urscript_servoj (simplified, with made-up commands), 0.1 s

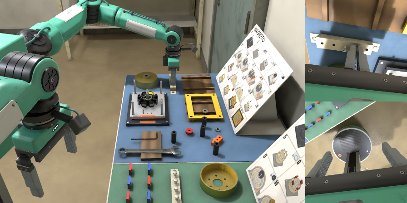R joints 109 40 -80 125 -65 99 -92, 403 -130 284, 0 0 -100, 0 -100 0, 110. L joints 57 94 -71 91 92 -75 14, 425 691 27, 0 0 -100, 30 -95 0, 4. Torso joints 576. Base. Camera 730 -471 731, -27 78 -57, 95 31 -2
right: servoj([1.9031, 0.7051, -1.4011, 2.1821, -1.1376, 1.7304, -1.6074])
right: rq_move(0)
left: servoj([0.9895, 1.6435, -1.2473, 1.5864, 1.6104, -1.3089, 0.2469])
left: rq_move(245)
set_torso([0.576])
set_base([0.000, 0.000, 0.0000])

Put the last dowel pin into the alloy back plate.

left: servoj([0.9928, 1.6456, -1.2418, 1.5884, 1.6105, -1.3176, 0.2473])
left: rq_move(254)
